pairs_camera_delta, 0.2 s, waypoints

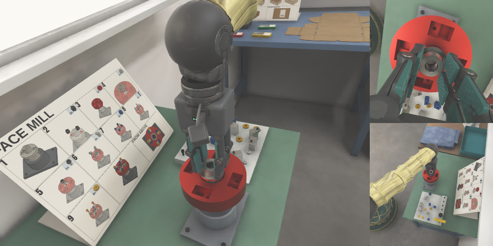R 48 70 447, 13 78 61, -88 -19 43, 31. Base. Camera 522, -14 -78 -61

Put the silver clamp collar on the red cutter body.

position x=+1 y=+2 z=+2 rotation rx=+0.0 ry=-0.1 rz=+0.0 grip=-31 | base forward=+0 left=+0 turn_left=+0.0
